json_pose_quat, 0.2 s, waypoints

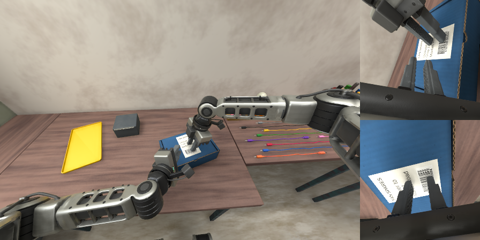R 421 -85 90, -4 21 -98, -96 -28 -2, 26. L 378 -20 129, 83 -38 -39, -48 -15 -87, 14. Base. Camera 122 -7 538, 72 -6 -69, -9 -100 0
{"right": {"position": [0.421, -0.085, 0.090], "rotation": [0.073, -0.796, 0.596, 0.081], "gripper": 0.026}, "left": {"position": [0.378, -0.020, 0.129], "rotation": [0.215, -0.562, 0.617, -0.507], "gripper": 0.014}, "base": [0.000, 0.000, 0.000]}

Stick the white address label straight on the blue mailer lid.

{"right": {"position": [0.421, -0.084, 0.081], "rotation": [0.073, -0.796, 0.595, 0.083]}, "left": {"position": [0.384, 0.013, 0.141], "rotation": [0.193, -0.547, 0.624, -0.524], "gripper": 0.015}}
